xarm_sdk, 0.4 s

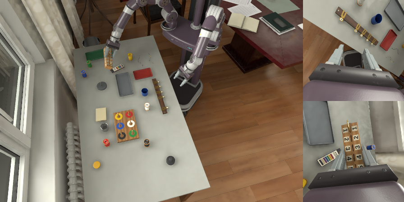R 566 -405 167, 68 2 -73, 63 -53 57, 49. L 470 167 191, 24 -29 -93, -28 -93 22, 60. Base. Camera 1318 541 1373, -43 -31 -85, -58 81 0
right.set_servo_cartesian([565.6, -405.4, 166.6, 142.1, -21.9, 66.2])
right.set_gripper_position(447)
left.set_servo_cartesian([469.9, 166.9, 191.0, 166.6, -17.8, -12.5])
left.set_gripper_position(541)
base.move(0.0, 0.0, 0.0)

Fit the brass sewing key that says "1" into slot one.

right.set_servo_cartesian([581.4, -462.9, 160.1, 145.7, -28.9, 47.9])
right.set_gripper_position(357)
left.set_servo_cartesian([434.6, 259.1, 182.2, 176.1, -30.1, -17.9])
base.move(-0.1, -0.1, 0.0)
